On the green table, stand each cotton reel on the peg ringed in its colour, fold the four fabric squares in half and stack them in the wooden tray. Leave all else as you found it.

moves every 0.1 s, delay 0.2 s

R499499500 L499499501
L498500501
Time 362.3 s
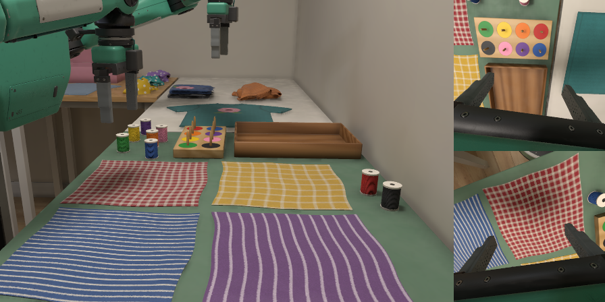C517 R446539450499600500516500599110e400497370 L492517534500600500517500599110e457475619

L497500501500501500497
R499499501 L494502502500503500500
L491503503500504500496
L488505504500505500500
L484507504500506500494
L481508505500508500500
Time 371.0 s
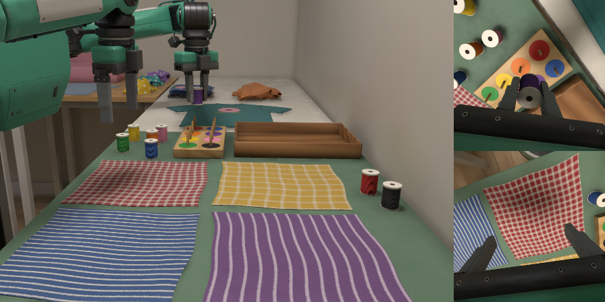C517 R446539450499600500516500599110e400497370 L478547532500600500581500558032e460491623

L511499496
L506499498
L502499499
hold
hold
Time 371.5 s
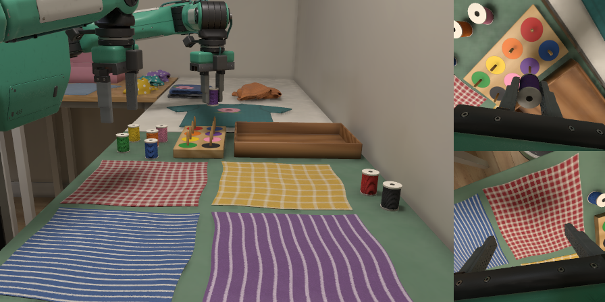C517 R446539450499600500516500599110e400497370 L488547528500600500581500558032e462492618

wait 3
L499500501
L499502501
L499503500
L499503500
L500503500
L500504501
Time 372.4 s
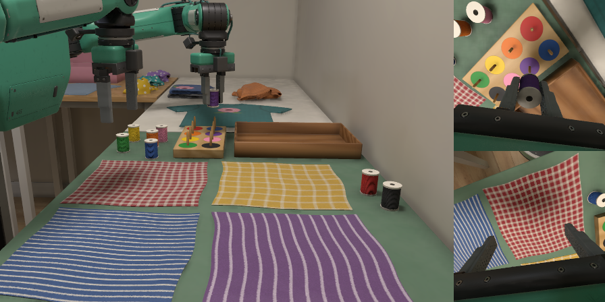C517 R446539450499600500516500599110e400497370 L488548528500600500581500558032e463492618

L499505501e500500500
L499505500
L499504500
L499505500
L499505500
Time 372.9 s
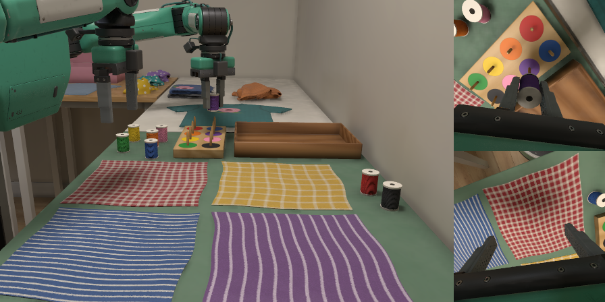C517 R446539450499600500516500599110e400497370 L488550528500600500581500558032e463493618

L499505501
L499505501
L499505501
L499505500
L499504500
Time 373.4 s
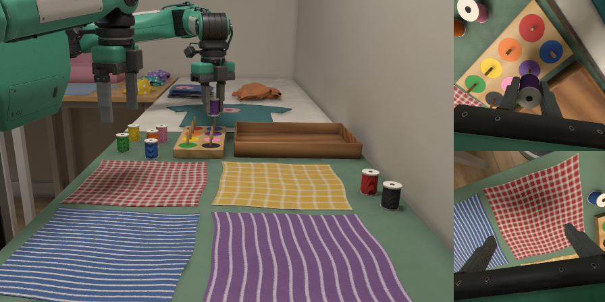C517 R446539450499600500516500599110e400497370 L488554528500600500581500558032e463494618

L500504500
L500505501
L499505501
L499504500
L499504500
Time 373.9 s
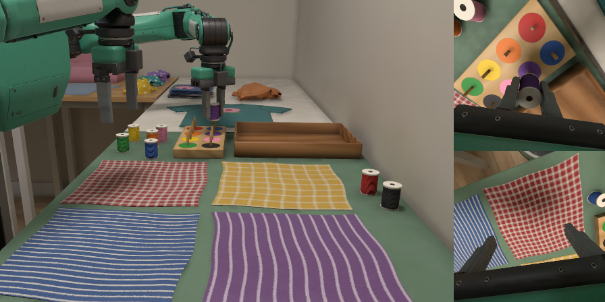C517 R446539450499600500516500599110e400497370 L488557528500600500581500558032e463496618

L499505500
L499505501
L499505501
L499505501
L499504500
